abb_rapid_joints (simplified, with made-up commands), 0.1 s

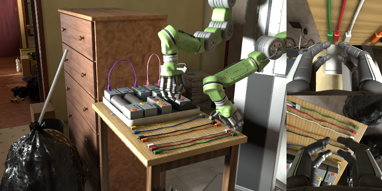R joints 5 -3 67 43 57 -135 57, 546 -206 210, 2 12 -99, 99 -17 0, 14, tips 18 -15 147, 18 15 146, -18 15 147, -18 -15 147. L joints -37 5 59 4 49 -127 141, 318 -1 49, -48 29 -83, -51 -86 -1, 16, tips 18 16 147, 18 -16 147, -18 -16 147, -18 16 147. Torso joints 810. Base. Camera 1674 410 636, -78 -54 -31, -56 83 0
T_ROB_R: MoveAbsJ [4.7,-3.2,67.0,43.1,57.4,-134.6,57.1], v10, fine, tool0;
T_ROB_R: g_MoveTo 13.8;
T_ROB_R: Set_thumb [18.5,-15.2,146.8];
T_ROB_R: Set_index [18.4,14.5,146.4];
T_ROB_R: Set_middle [-18.4,15.1,147.0];
T_ROB_R: Set_ring [-18.4,-14.7,146.8];
T_ROB_L: MoveAbsJ [-37.2,4.5,59.2,3.9,48.7,-127.2,141.5], v10, fine, tool0;
T_ROB_L: g_MoveTo 16.4;
T_ROB_L: Set_thumb [18.1,16.1,147.0];
T_ROB_L: Set_index [18.4,-16.3,146.8];
T_ROB_L: Set_middle [-18.4,-15.9,146.7];
T_ROB_L: Set_ring [-18.4,15.6,146.6];
Set_torso [810.1];
Set_base [0.0,0.0,0.0];

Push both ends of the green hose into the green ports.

T_ROB_R: Set_thumb [18.5,-15.3,146.8];
T_ROB_R: Set_index [18.4,15.1,146.8];
T_ROB_R: Set_middle [-18.4,15.1,147.2];
T_ROB_R: Set_ring [-18.4,-14.8,147.0];
T_ROB_L: MoveAbsJ [-38.5,9.0,54.3,2.4,49.3,-126.2,142.3], v200, fine, tool0;
T_ROB_L: g_MoveTo 16.5;
T_ROB_L: Set_thumb [18.2,15.6,147.2];
T_ROB_L: Set_index [18.4,-16.0,146.5];
T_ROB_L: Set_middle [-18.4,-16.2,147.0];
T_ROB_L: Set_ring [-18.4,16.3,146.3];
